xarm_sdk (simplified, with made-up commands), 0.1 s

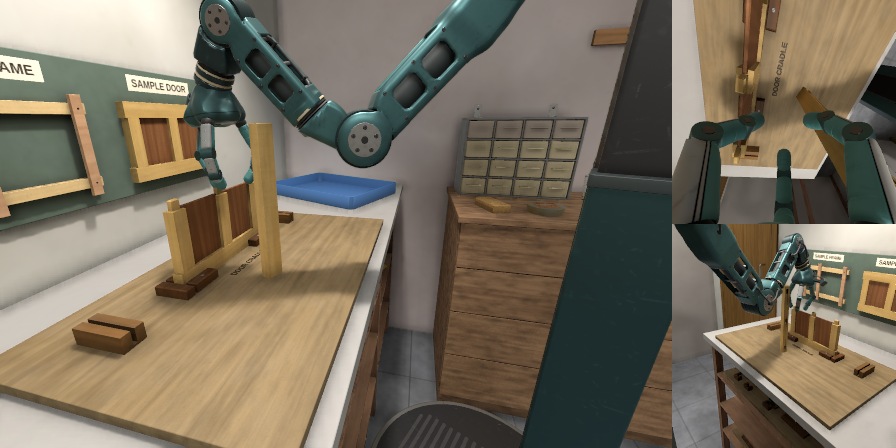R 432 303 1019, -14 0 -99, -98 -15 14, 53, tips 0 -35 153, 30 17 152, -30 17 153. Base. Camera -72 597 1118, 61 -72 -32, -76 -65 -1
arm.set_servo_cartesian([431.7, 302.9, 1019.0, 172.2, 1.0, -81.4])
arm.set_gripper_position(306)
arm.move_thumb(0.0, -35.2, 152.7)
arm.move_index(30.1, 17.4, 152.4)
arm.move_middle(-30.1, 17.4, 152.7)
base.move(0.0, 0.0, 0.0)

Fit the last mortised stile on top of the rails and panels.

arm.set_servo_cartesian([429.6, 320.9, 1019.0, 172.3, -8.6, -80.7])
arm.set_gripper_position(305)
arm.move_thumb(0.0, -35.3, 152.7)
arm.move_index(30.3, 17.2, 152.3)
arm.move_middle(-30.3, 17.2, 152.7)
